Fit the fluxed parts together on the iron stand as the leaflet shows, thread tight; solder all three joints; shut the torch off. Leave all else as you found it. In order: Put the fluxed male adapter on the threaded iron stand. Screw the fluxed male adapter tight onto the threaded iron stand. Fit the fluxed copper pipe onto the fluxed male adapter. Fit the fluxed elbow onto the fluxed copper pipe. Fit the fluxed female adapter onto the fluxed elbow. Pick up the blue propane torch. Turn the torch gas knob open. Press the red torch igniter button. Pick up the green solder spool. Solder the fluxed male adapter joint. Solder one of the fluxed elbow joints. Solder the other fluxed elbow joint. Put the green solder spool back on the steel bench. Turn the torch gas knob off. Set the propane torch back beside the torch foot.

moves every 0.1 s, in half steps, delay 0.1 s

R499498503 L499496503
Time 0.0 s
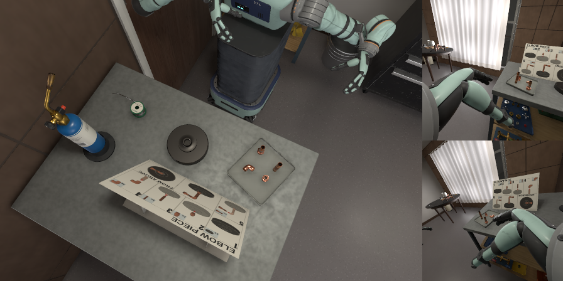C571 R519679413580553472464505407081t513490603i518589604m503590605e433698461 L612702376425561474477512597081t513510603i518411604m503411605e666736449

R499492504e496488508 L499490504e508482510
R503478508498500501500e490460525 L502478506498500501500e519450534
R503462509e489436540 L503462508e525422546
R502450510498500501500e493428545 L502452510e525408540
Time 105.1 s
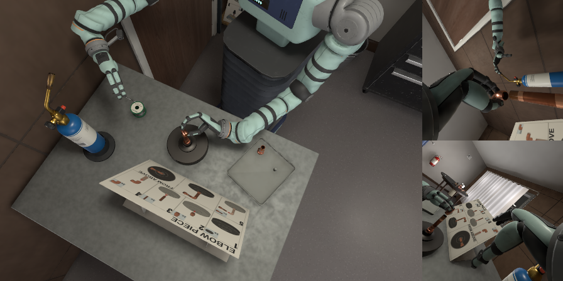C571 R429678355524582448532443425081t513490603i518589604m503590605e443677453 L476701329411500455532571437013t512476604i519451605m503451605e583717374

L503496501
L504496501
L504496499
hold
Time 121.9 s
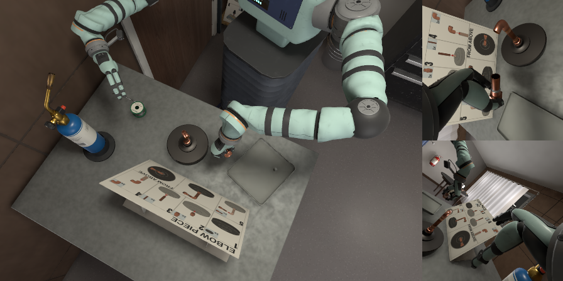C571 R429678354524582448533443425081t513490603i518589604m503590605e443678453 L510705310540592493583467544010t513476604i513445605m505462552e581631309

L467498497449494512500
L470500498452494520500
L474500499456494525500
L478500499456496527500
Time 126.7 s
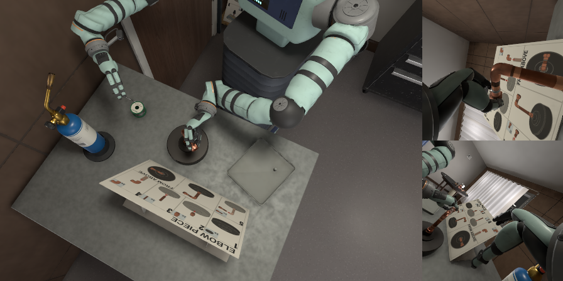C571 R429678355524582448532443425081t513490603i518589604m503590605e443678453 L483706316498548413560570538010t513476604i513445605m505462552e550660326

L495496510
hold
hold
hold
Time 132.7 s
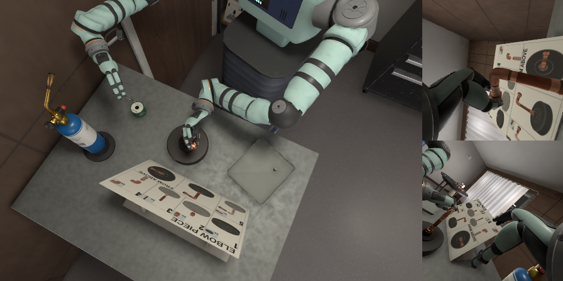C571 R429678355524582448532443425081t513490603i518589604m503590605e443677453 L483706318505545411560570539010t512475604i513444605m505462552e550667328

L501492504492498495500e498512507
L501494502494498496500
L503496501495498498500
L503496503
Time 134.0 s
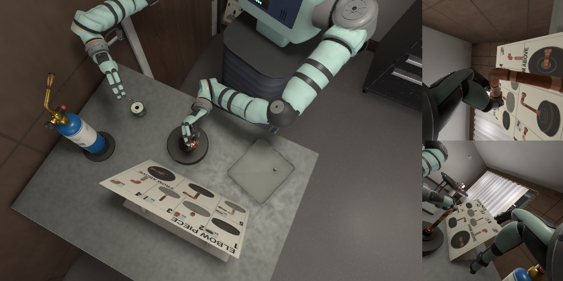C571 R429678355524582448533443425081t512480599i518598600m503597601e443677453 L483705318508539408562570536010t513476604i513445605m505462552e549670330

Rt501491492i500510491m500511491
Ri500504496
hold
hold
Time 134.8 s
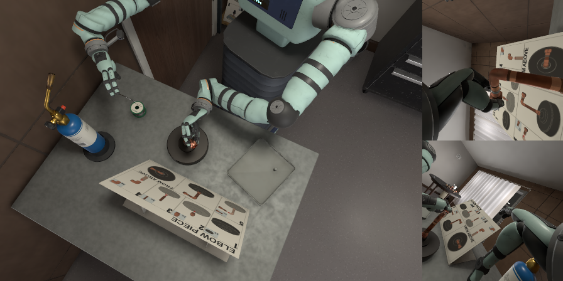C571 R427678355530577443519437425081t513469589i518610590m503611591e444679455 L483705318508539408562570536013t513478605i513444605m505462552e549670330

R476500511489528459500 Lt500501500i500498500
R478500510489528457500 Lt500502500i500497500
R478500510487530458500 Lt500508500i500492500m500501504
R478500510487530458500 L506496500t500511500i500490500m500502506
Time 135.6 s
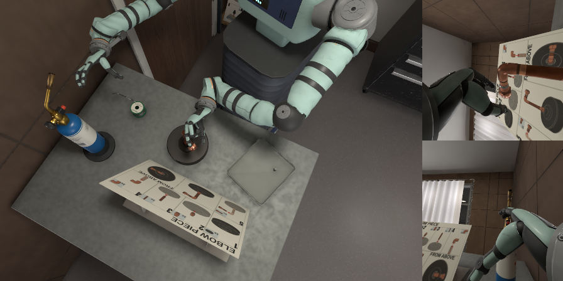C571 R416678359538539416445437446081t513469589i518610590m503611591e453693464 L487701318508540409562570536029t513490605i513432605m505464560e554671327

R477500506487530460500 L541452496507512495500m500500502
R475500503489530459500 L536438500514522491500
R471494491491526463500 L533426503519530487500
R470488481488520468500e445428512 L532420507522536484500e544354452
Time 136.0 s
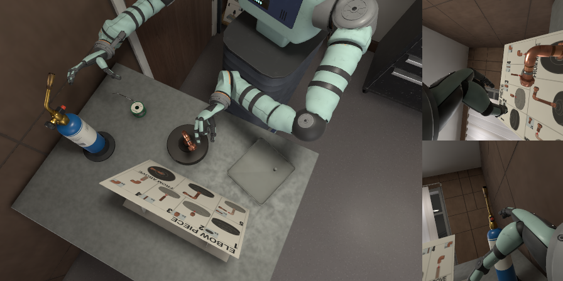C571 R409678360528521406417456466081t513469589i518610590m503611591e454694470 L495690317498547412570564532030t513490605i513432605m505463562e564664318

R463490475488522468500e434406499 L534412507525540480500e561330463
R450494474492526467500e449416476 L539404507528544477500e595328480
R447490471494526466500 L536398510533548475500e626340501
R450488467494524466500 L531398514537554474500e647374519
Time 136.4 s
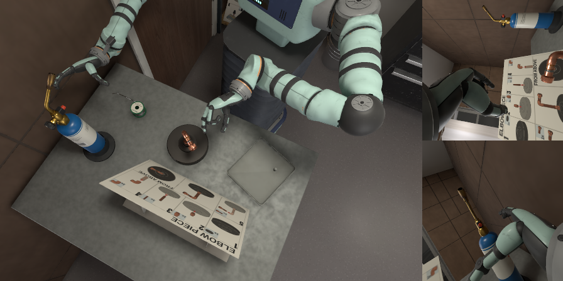C571 R399676354515507401404477484081t513469589i518610590m503611591e442678469 L501671319480564426587546517030t513490605i513432605m505464562e579629309

R455490470493522470500 L521402518537558474500e638406533
R465488474496518476500 L509408520539560473500
R476492481496512482500 L499416522540558475500
L494420517534550483500
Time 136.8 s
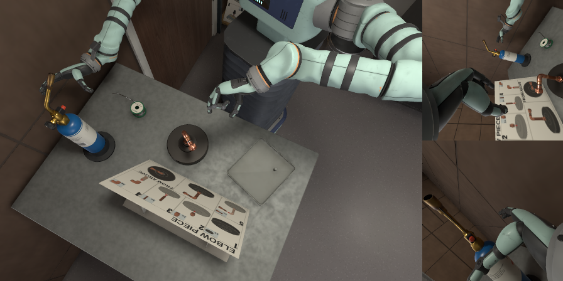C571 R389674348501500400400497499081t513469589i518610590m503611591e439670460 L505653324472586458596524487030t513490605i513432605m505464562e607606315

L490426514531544485500e499494503
L493426515534548481500
L494424519537554478500
L494430519534552481500
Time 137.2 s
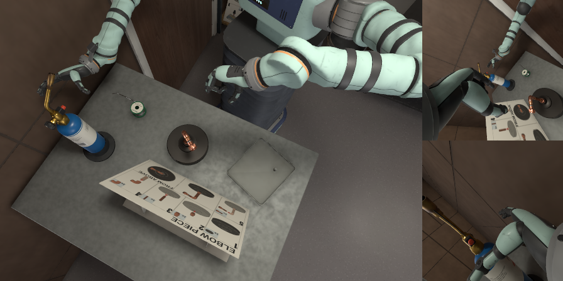C571 R388674347500499400400499500081t513469589i518610590m503611591e439669458 L504637328477597490589517458030t513490605i513432605m505464562e608603317

L495444517527540486500e436522483
L498466511516524492500e455522487
hold
L503494503
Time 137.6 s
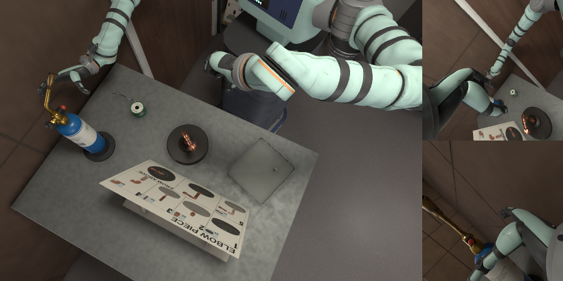C571 R388674347500500400400499500081t513469589i518610590m503611591e439669458 L503628331486598511577518439030t513490605i513432605m505464562e597607314

hold
hold
hold
hold
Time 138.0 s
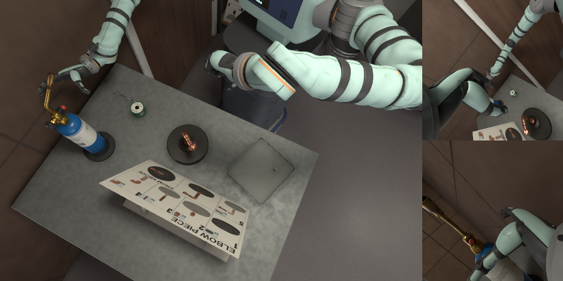C571 R388674347500499400400499500081t513469589i518610590m503611591e439669458 L503628332486598511577518439030t513490605i513432605m505464562e596607314

L499498503
hold
L501498504
hold
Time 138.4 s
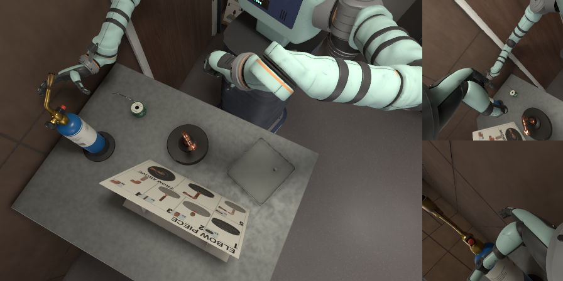C571 R388674347500499400400499500081t513469589i518610590m503611591e439669458 L503628332486598511577518439030t513490605i513432605m505464562e596607314

L503498501
R503498501 L503500501499500498500
R500510500e496506495 L502510499e487536488
R500526500502500499500e494520496 L500524500e484570478
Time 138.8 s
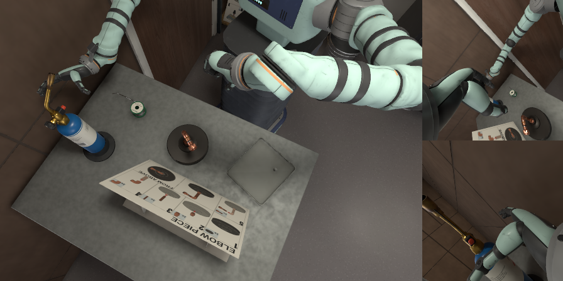C571 R388675347500499400400499500081t513469589i518610590m503611591e439669458 L503628332486599511577517439030t513490605i513432605m505464562e596607314

R502542499e495538498 L499540498e483584476
R502548499e497546497 L499548498e484584478
R501544502e495544498 L502544499e487574483
R501530502e491536499 L503532503e489556487
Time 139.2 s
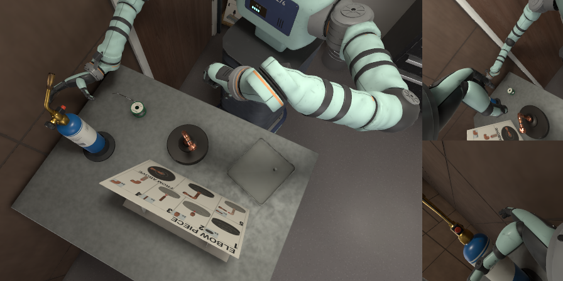C571 R388686346500501400400500500081t513469589i518610590m503611591e438676458 L502639331487599511578517439030t513490605i513432605m505464562e592624309

R503530503e491538499 L502532506e487556488
R503532503e491540499 L503534503502500499500e487558488
R503534501e490538497 L503536501e487558488
R502532499e490536497 L503534501e487554488
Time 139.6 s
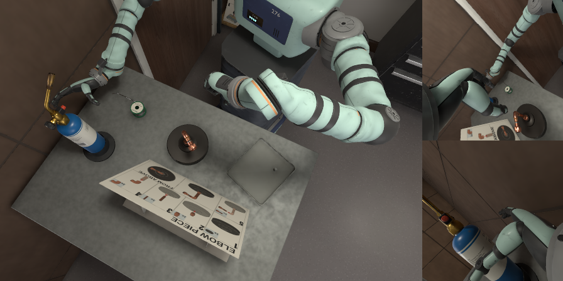C571 R388694347500500400400500500081t513469589i518610590m503611591e436685458 L502647331487598511578517440030t513490605i513432605m505464562e591637306

R503528501e489538500 L503532503e487554488
R503524503e488536502 L503526503e485554488
R503512503498500501500e487524500 L504516505498500501500e486544490
R503498503e493510498 L504502505e490524495
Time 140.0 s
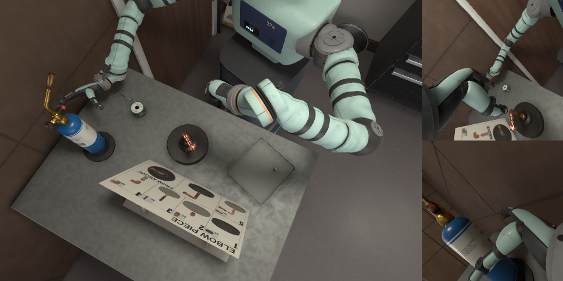C571 R388701347500500400400500500081t513469589i518610590m503611591e433693459 L502654331487598511578517440030t513490605i513432605m505464562e588649304

R503492503
hold
hold
L503500501
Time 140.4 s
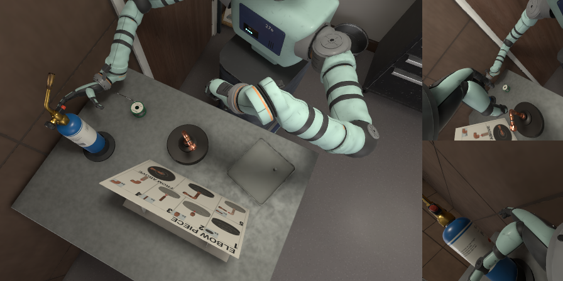C571 R388700347500500400400499500081t513469589i518610590m503611591e432693460 L503654332486599510578517439030t513490605i513432605m505464562e587651303

R501500496500498500500t500504503i500495504m500496503
R502498487500492500500t500505504i500494505m500495504
R499496475500486500500i500494505m500496504
R500496464500480500500i500495504m500496504
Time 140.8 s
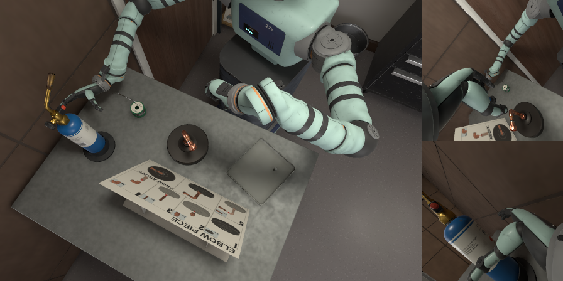C571 R388700344504500400400499496081t513472592i518605594m503607594e432694459 L503654332487599511578517439030t513490605i513432605m505464562e587651303

R502498459500476500500t500502501m500495503
R500498460502474499500t500502502i500498501m500496503
R500498464502474499500t500502502
R502498470500474500500t500502502
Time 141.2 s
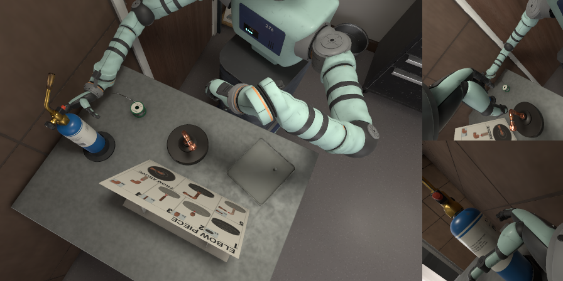C571 R388700335523500403403500477081t513475594i518601597m503602598e434698449 L503654332487599511578517439030t513490605i513432605m505464562e587651303

R502498476500474500500t500501500i500498501m500499500
R504498482500476500500t500498499i500501500m500501500
R505498485500478500500t500501501i500501500m500501500
R504496488500482500500t500501501
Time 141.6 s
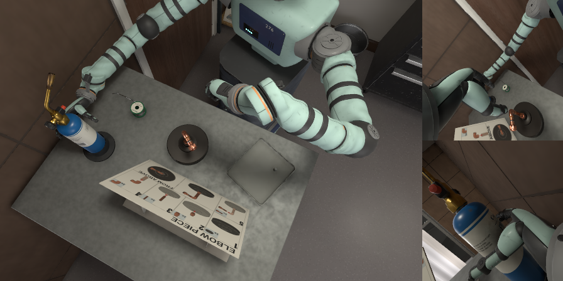C571 R389701330542500409409500458081t513475595i518601597m503602598e439702437 L503654332487599511578517439030t513490605i513432605m505464562e588651303

R506496493500488500500
R506496498i500499500
hold
hold
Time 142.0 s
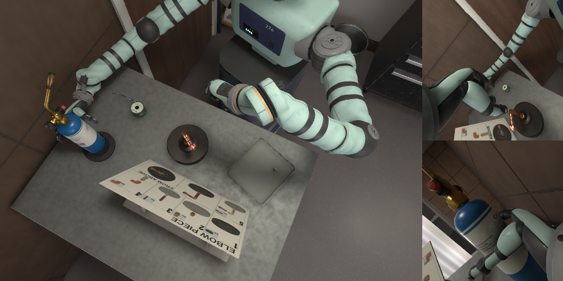C571 R389701328548500412412500452081t513477596i518601597m503602598e440699430 L503654332487599511578517439030t513490605i513432605m505464562e588651303

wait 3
R504496505
hold
hold
Rt500501500i500499501m500498501
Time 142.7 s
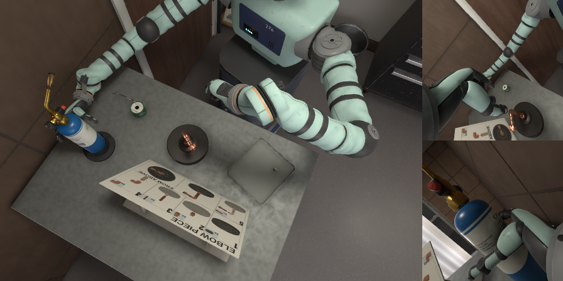C571 R389700328548500412412500452081t513477596i518601597m503602598e440699431 L503654332487599511578517439030t513490605i513432605m505464562e588651303

Rt500505503i500495503m500494504
Rm500494504
Ri500495503m500494503
Rt500502501i500496503m500494503
Rt500502501i500496503m500494503
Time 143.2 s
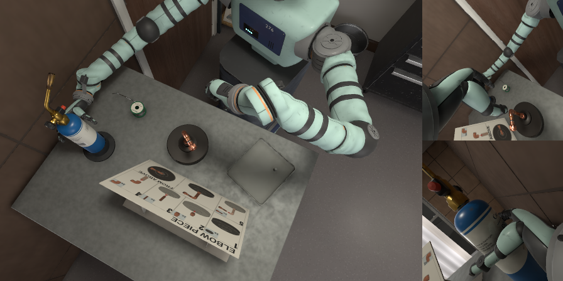C571 R389701328548500412412500452081t513481599i518596600m503596602e440699431 L503654332487599511578517439030t513490605i513432605m505464562e588651303

Rt500502501i500494503m500495502
Rt500503501i500493503m500495501
Rt500503502i500494502m500495500
Rt500503502m500495500
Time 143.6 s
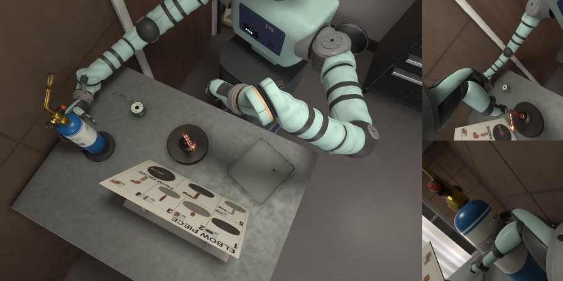C571 R389701328548500412412500452081t513484600i517590604m503589605e440699431 L503654332487599511578517439030t513490605i513432605m505464562e588651303

Rt500504502i500502499m500494500
R505496502t500506502m500494500
Rt500505502m500494500
Ri500502499m500499500
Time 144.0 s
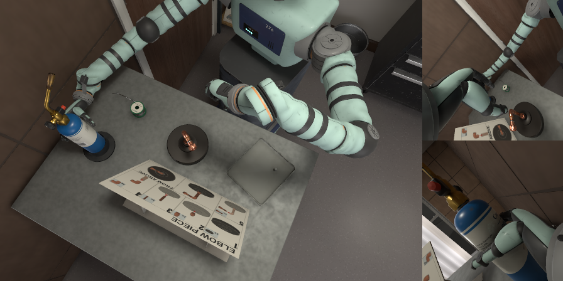C571 R389701328548500412412500452081t513489603i518589604m504582605e440699431 L503654332487599511578517439030t513490605i513432605m505464562e588651303

Rt500507501
Rt500507501
hold
Rt500504500i500501500
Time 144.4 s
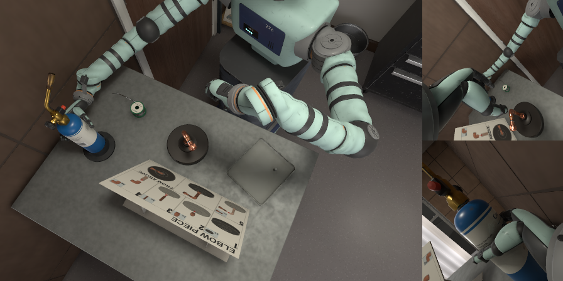C571 R389701328548500412412500452077t513497605i518591603m504582605e440699431 L503654332487599511578517439030t513490605i513432605m505464562e588651303

Rt500503500
Rt500503500
Rt500503500
Rt499500500i500498501
Rt500516500i500488503m500493500
Rt502532497i499478505m500487500
Rt503541492i499474503m500483499
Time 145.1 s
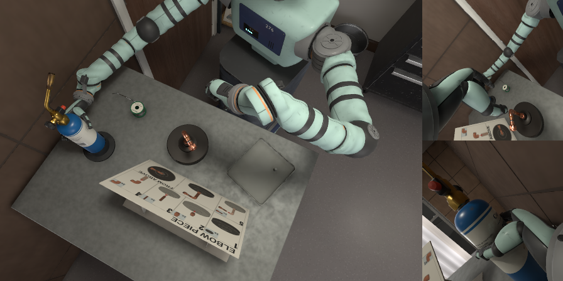C571 R390701328548500412412500452068t513503605i518586605m504581605e440699431 L503654332487599511578517439030t513490605i513432605m505464562e588651303

Rm500483499
Rt503542489i500476503m500480498
hold
hold
hold
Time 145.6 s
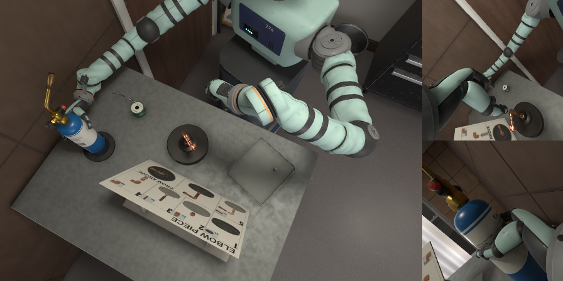C571 R389701328548500412412500452066t513504605i518584606m503579605e440699431 L503654332487599511578517439030t513490605i513432605m505464562e588651303

hold
hold
R503482503
R503468503
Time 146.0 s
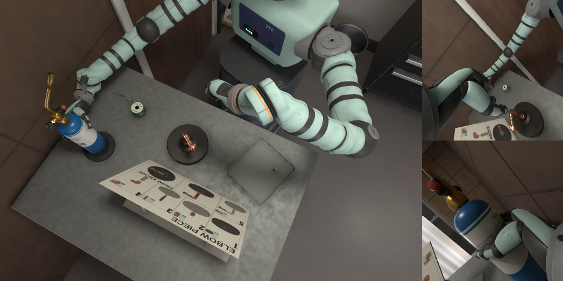C571 R389700328548500412412500452066t512503604i518584606m503579605e440699431 L503654332487599511578517439030t513490605i513432605m505464562e588651303

R503458503t505543490i500477502m501483498
R506456504
R505452507
R506452504
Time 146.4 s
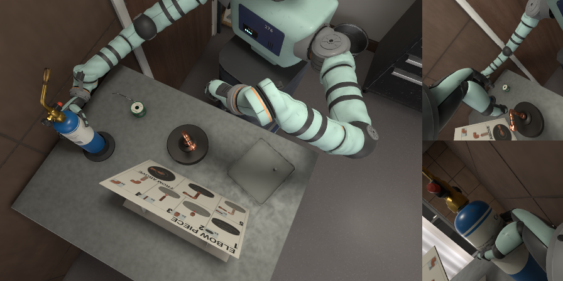C571 R389694328548500412412501452065t510503604i517582606m503579605e438697433 L502654332487599511578517439030t513490605i513432605m505464562e588651303

R508456504
R510462505499502504500t508543490i500480502
R518466508498508511500
R528472511495512517500
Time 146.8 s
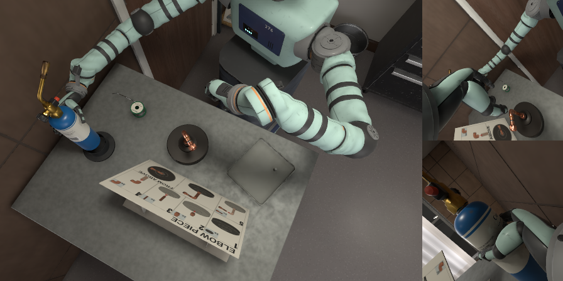C571 R390687329547500412412498453065t509503604i517582606m503580605e436694436 L502654331487599511578517439030t513490605i513432605m505464562e588651303

R533476515492514520500t510543490m500482498
R538480516491516522500
R540482515491516522500
R539482513491516522500
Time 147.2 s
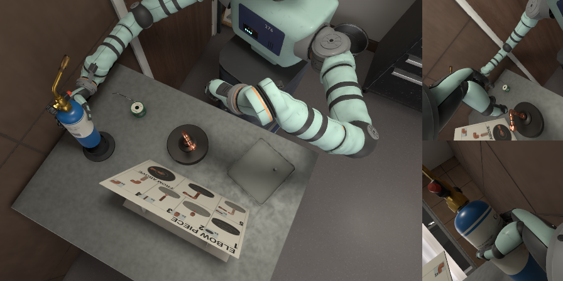C571 R396684331535502407408482465065t512503604i516582606m502579605e434696445 L502654332487599511578517439030t513490605i513432605m505464562e588651303

R539484513493516522500
R539482513493516522500
R539482513491516522500
R539482513491516522500
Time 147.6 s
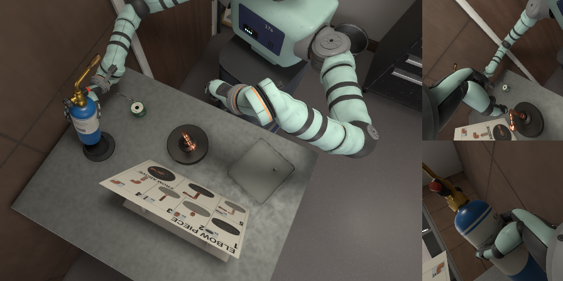C571 R404682334522501403409465479065t513503604i516582606m502579605e432691452 L502654332487599511578517439030t513490605i513432605m505464562e588651303

R539484513492516520500
R537484514492516520500
R536484512493516522500t505544490i500481502
R536484512491516522500
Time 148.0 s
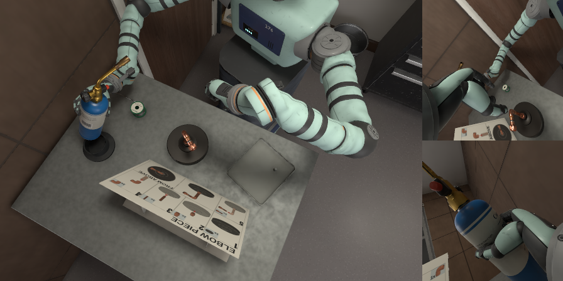C571 R411680336509498400414450493065t514503604i516582606m502578605e432692454 L502654332487599511578517439030t513490605i513432605m505464562e588651303

R538484512491516522500
R536484512494518524500
R535484513494518524500
R533486515496518523500
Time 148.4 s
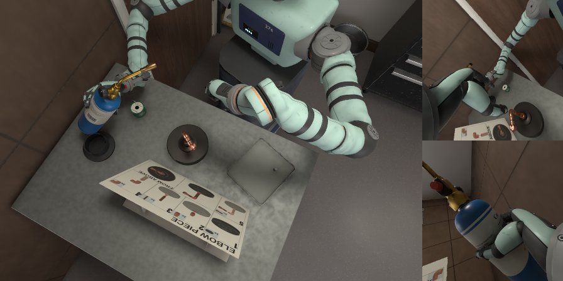C571 R418678339497493400423436507065t513503604i515582606m502578605e434697454 L502654332487599511578517439030t513490605i513432605m505464562e588651303

R532488518497518522500
R533490520499518522500t503544490i501482502m502484498 L501496504500502500500
R531490521499518522500 L488496509501506497500
R529490521499520522500e508516499 L471496515502512493500
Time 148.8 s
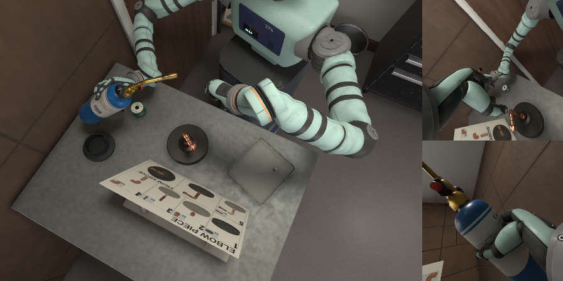C571 R424677343484491402437425518065t513503604i516582606m502578605e436702454 L502654332487599511577517438030t513490605i513432605m505464562e587651303

R527490522499520522500 L454496521502518489500
R527490522502520523500 L444496527503522486500
R527492522502520523500 L438496529503524486500
R527490522501520521500 L438496529503524486500
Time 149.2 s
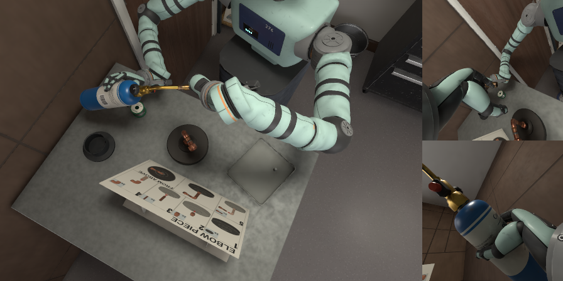C571 R430677348470488405453416526065t513503604i516582606m502578605e438706455 L491654336499599515568512428030t513490605i513432605m505464562e572649306

R529490521501520521500 L442494528502522487500e398498546
R529492521502520523500 L449494525502520489500e390520553
R531492521502518523500 L461496521503516490500e407526553
R528492519502518523500 L473500514502510493500e431518544
